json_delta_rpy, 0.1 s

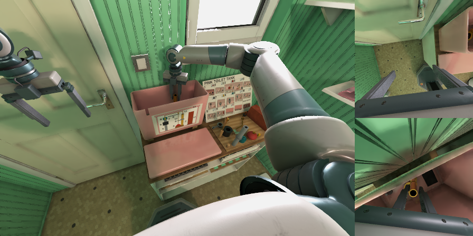R 692 -219 995, 1 0 -100, -59 -81 0, 34. L 554 263 1135, 0 0 -100, 0 -100 0, 128. Base. Head -20 48. Camera 131 -26 1469, 63 -23 -75, -34 -94 0

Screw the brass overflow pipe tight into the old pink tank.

{"right": {"rotation": {"roll": 0.1, "pitch": 0.0, "yaw": 11.7}}}
